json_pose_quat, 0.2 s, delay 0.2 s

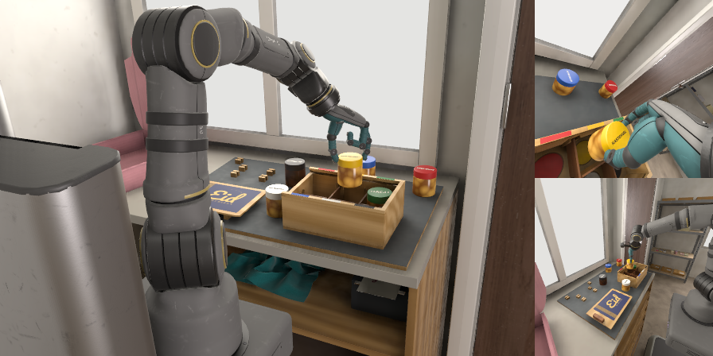R 481 -91 140, 0 0 -100, 51 -86 0, 28, tips 13 12 104, 13 67 105, 5 38 53. Base. Camera -398 -376 500, 81 43 -40, 45 -89 -6
{"arm": {"position": [0.481, -0.091, 0.140], "rotation": [0.000, 0.965, 0.262, 0.000], "gripper": 0.028, "thumb": [0.013, 0.012, 0.104], "index": [0.013, 0.067, 0.105], "middle": [0.005, 0.038, 0.053]}, "base": [0.000, 0.000, 0.000]}

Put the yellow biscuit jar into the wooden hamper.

{"arm": {"position": [0.481, -0.091, 0.082], "rotation": [-0.003, 0.965, 0.262, -0.002], "gripper": 0.013, "thumb": [0.013, 0.020, 0.103], "index": [0.013, 0.059, 0.104]}}
